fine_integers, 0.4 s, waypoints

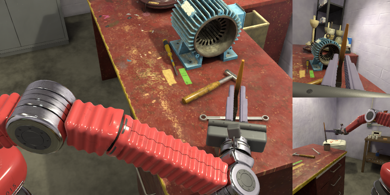R 658 503 233, -27 96 7, 96 27 1, 16. Camera 771 -170 834, -36 63 -69, 89 46 -4
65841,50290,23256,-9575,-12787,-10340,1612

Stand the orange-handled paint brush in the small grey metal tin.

66116,49902,22785,-9306,-12688,-10408,0
